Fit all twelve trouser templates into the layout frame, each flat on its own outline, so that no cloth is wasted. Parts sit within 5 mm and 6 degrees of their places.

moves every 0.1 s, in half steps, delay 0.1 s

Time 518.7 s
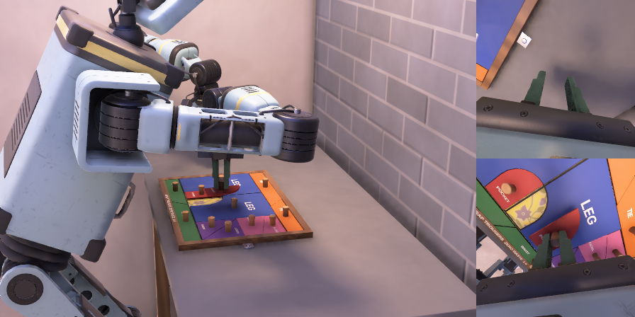C519 R486655655499600500599501490014e529602591 L480654732501600500438500578034e416583772

R457528538502502501500e480514552
R479538519
R493534506
hold
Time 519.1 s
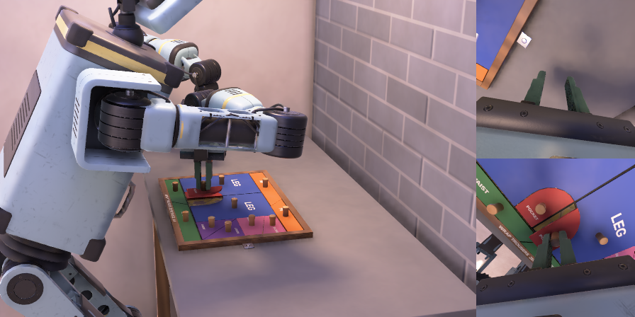C519 R480662661499600500599502489014e526606598 L480654732501600500438500578034e416583772

R500504500
hold
R500500500
R502502501
R503510503
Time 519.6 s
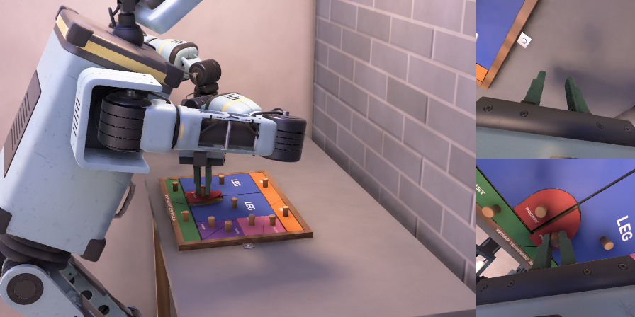C519 R480663661499600501599501489014e526606598 L480654732501600500438500578034e416583772

R503516503499500497500
R502516501
R502512501
R501508498
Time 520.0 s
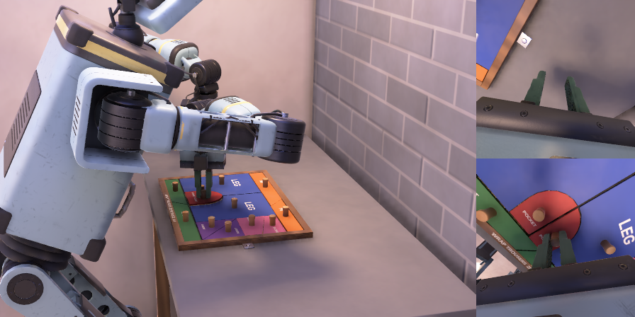C519 R480666661500600500599500489014e525608598 L480654732501600500438500578034e416583772

R501504498
hold
R500502500
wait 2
R500502500500500500520
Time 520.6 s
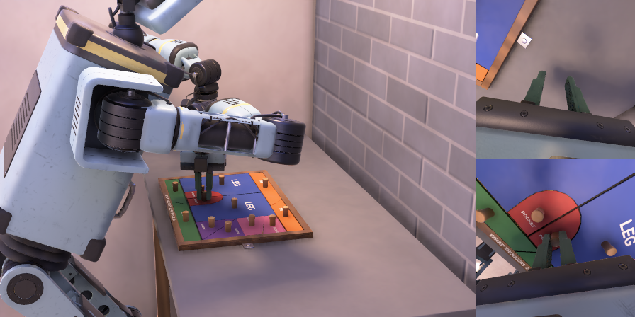C519 R481666661499600500599501489014e525608598 L480654732501600500438500578034e416583772

hold
R500500500
hold
R501486498
